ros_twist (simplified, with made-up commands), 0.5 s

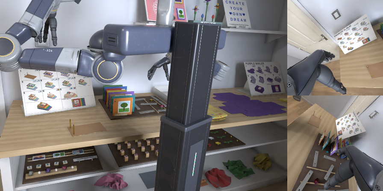R 398 -410 216, 0 0 -100, 59 80 0, 96, tips 15 -12 123, 21 106 124, 4 106 125, -13 107 122, -28 104 102. L 412 264 450, 1 0 -100, -100 0 -1, 96, tips 15 12 123, 21 -106 124, 4 -106 125, -13 -107 122, -28 -104 102. Base. Camera -570 662 556, 68 -67 -30, -68 -73 6

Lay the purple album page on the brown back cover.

right_twist: {linear: {x: 0.009, y: -0.001, z: -0.004}, angular: {x: 0.00, y: 0.01, z: 0.00}}
right_gripper: {position: 0.096}
right_thumb: {thumb_x: 0.000, thumb_y: 0.000, thumb_z: 0.000}
right_index: {index_x: 0.000, index_y: 0.000, index_z: 0.000}
right_middle: {middle_x: 0.000, middle_y: 0.000, middle_z: 0.000}
right_ring: {ring_x: 0.000, ring_y: 0.000, ring_z: 0.000}
right_little: {little_x: 0.000, little_y: 0.000, little_z: 0.000}
left_twist: {linear: {x: 0.011, y: -0.001, z: -0.004}, angular: {x: 0.00, y: 0.01, z: 0.00}}
left_gripper: {position: 0.096}
left_thumb: {thumb_x: 0.000, thumb_y: 0.000, thumb_z: 0.000}
left_index: {index_x: 0.000, index_y: 0.000, index_z: 0.000}
left_middle: {middle_x: 0.000, middle_y: 0.000, middle_z: 0.000}
left_ring: {ring_x: 0.000, ring_y: 0.000, ring_z: 0.000}
left_little: {little_x: 0.000, little_y: 0.000, little_z: 0.000}
cmd_vel: {linear: {x: 0.164, y: -0.003}, angular: {z: -0.366}}
